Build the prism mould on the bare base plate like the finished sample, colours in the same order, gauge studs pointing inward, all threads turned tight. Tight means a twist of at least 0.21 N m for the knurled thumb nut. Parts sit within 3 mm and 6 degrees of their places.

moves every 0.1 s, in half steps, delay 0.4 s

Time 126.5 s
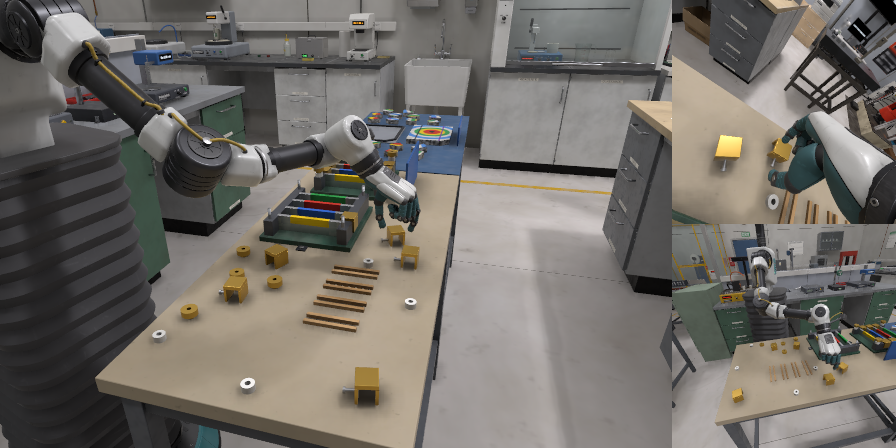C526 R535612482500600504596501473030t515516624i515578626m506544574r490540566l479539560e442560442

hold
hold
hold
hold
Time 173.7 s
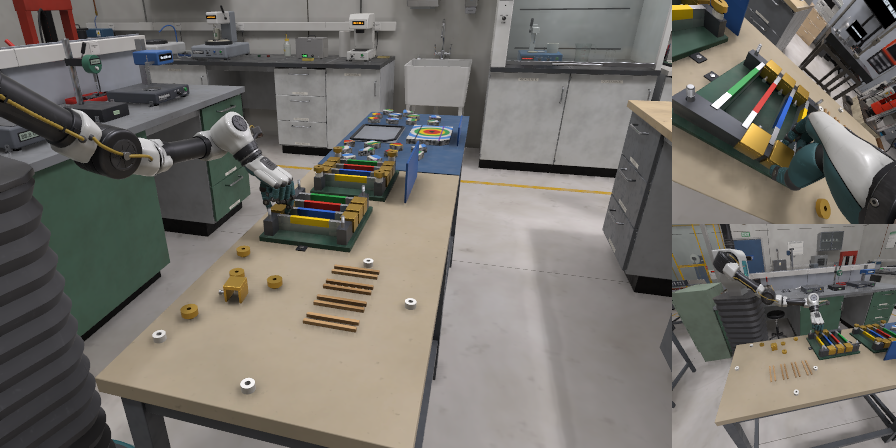C526 R464618522500600499596500472019t516523624i515568625m506545563r490543556l478542551e392562464

R496464500500498500500t499497500m500498507l500499503
R496448500m500498508r500498507l501498505
R497436501m500500506r500500504l500499503
R497436501t500501500r500500502
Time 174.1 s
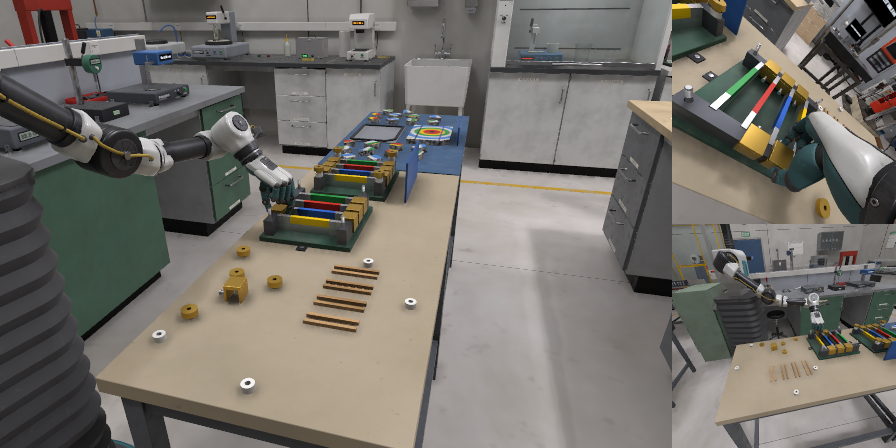C526 R464618522500600499596500471025t516519624i515572625m506545563r490543556l478542551e392562464

R497446501m500500502r500500502l500500502
R497464498
R497480498m500500501r500500502
Rr500500502l501500502
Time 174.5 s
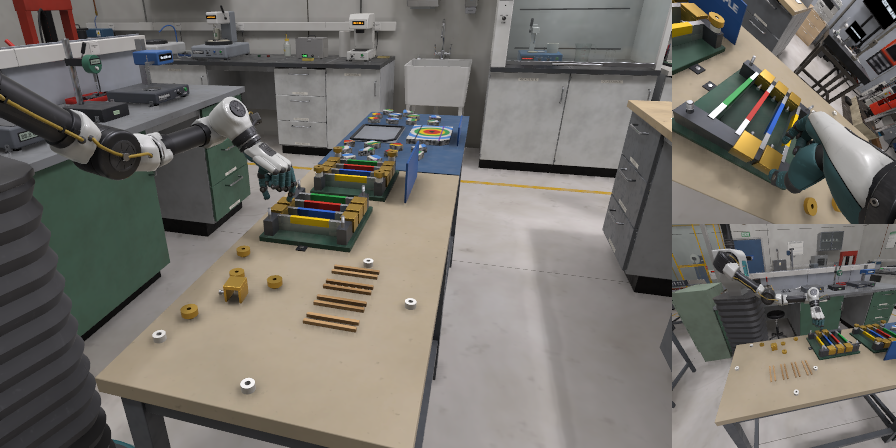C526 R464608522500600499596500472028t515517624i515577625m506543572r490541562l478540556e392563464

hold
Rr500499501
hold
R496498495t500498500i500502500
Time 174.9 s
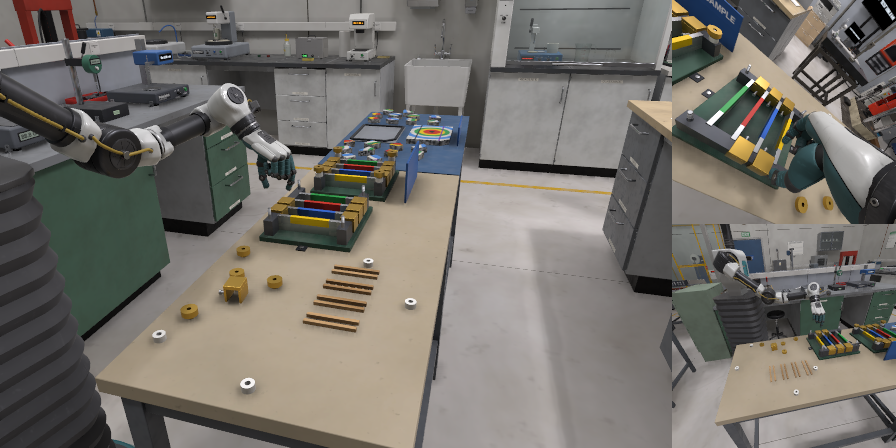C526 R463602522499600499596500472027t515518624i515577625m506543574r490541564l478540558e392562465

R495498485
R493500465t500498500i500501500
R489502442500498500500
R485506418500496500500
R482510397500496500500
R480512384500496500500
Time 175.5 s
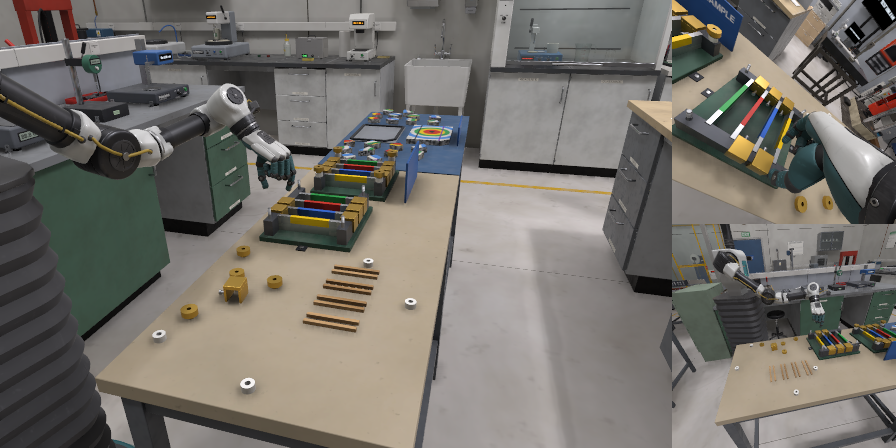C526 R463602521500600499596500472029t515517624i515578625m506544574r490540566l479540559e391563464

R479514379500494500500
R480516377
R479516379498496499500
R479516379498494499500
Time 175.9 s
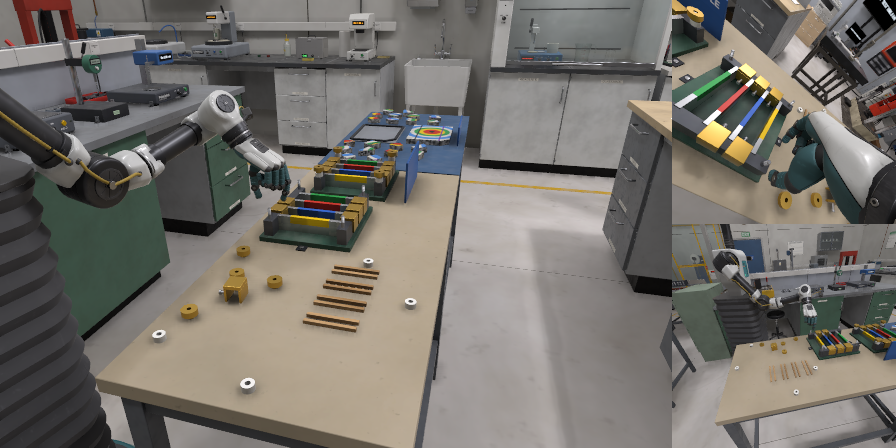C526 R461604506500600499597500474030t515516624i515578625m506544574r490540566l479540559e387575452

R478518376500494500500
R479518379500496500500
R480520384500496500500
R484522401500496500500
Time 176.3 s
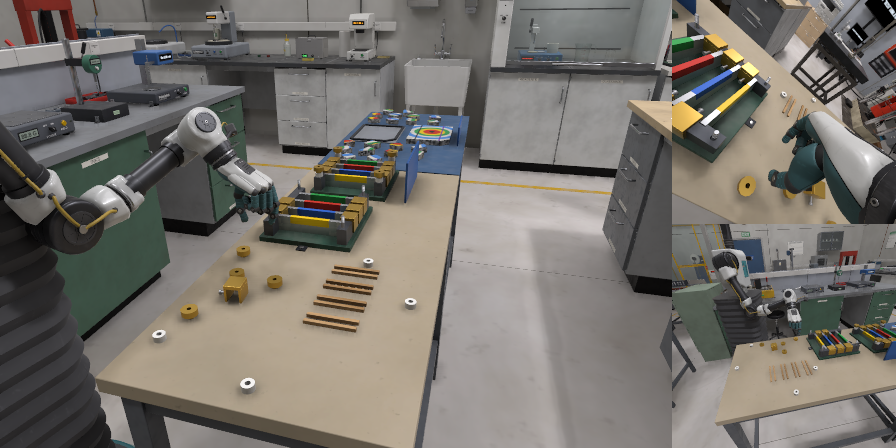C526 R457608481500600500597500478030t515516624i515578625m506544574r490540566l479540559e383586429

R485522425500496500500
R490520451
R495516478
R497510493
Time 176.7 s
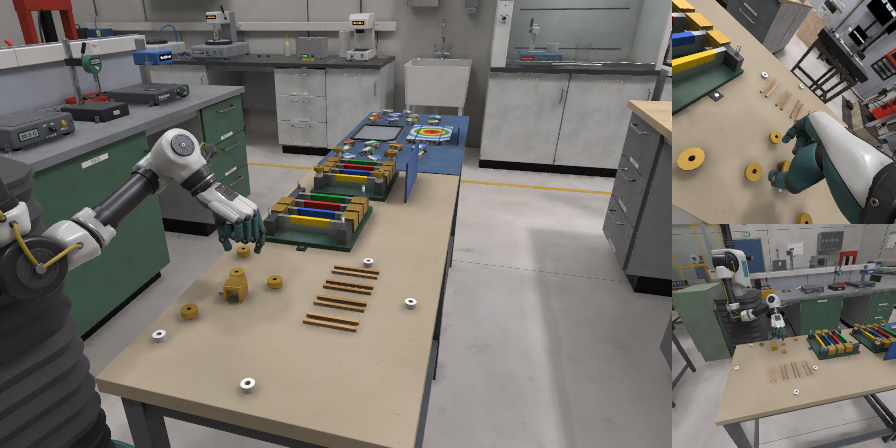C526 R453612456500600500598500481030t515516624i515578625m506544574r490540566l479540559e382589399

hold
hold
hold
hold
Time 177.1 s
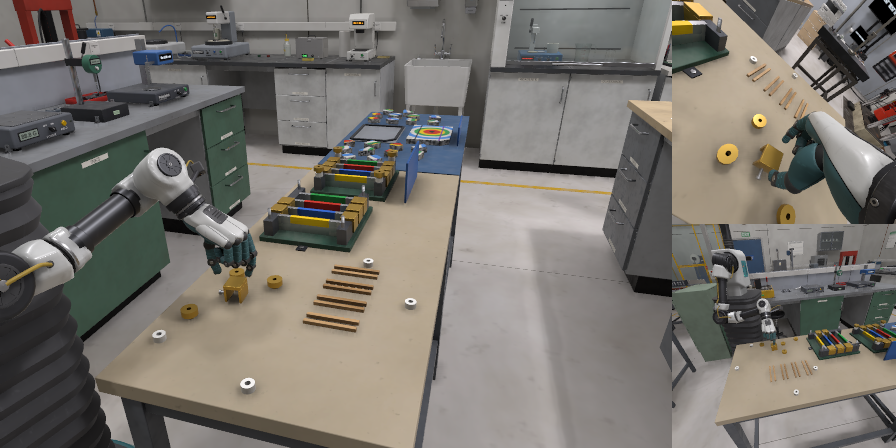C526 R451617444500600500599500483030t515516624i515578625m506544574r490540566l479540559e383585382

R501498503
hold
R500500504
hold
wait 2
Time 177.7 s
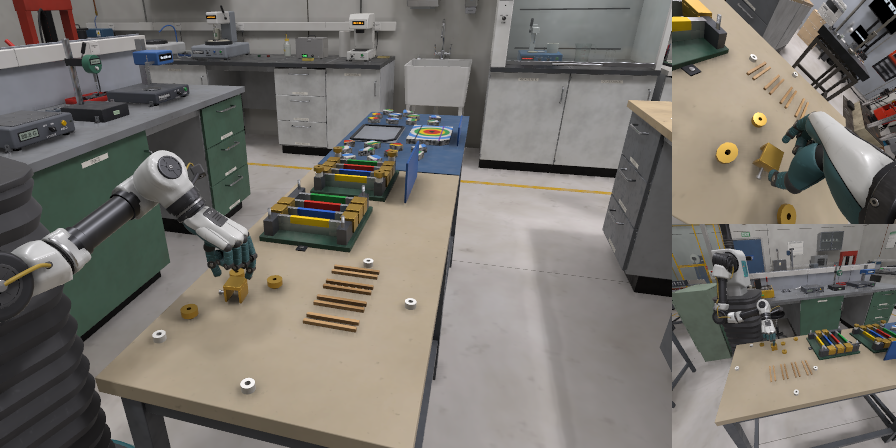C526 R451617444500600500599500483030t515516624i515578625m506544574r490540566l479540559e383585382

R499504502
R499512502
R499524502
R498528503
R498524503
